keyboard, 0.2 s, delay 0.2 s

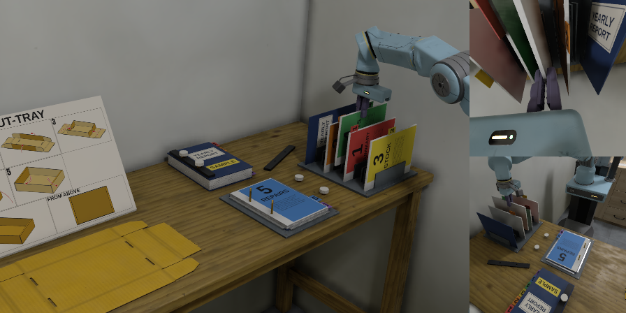R 370 545 1544, -3 100 2, -65 -3 76, 5. Base. Camera 1531, 1 41 91, 100 -3 0

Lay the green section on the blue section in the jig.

> a16 r16 s17 k2 q1 j3 x5
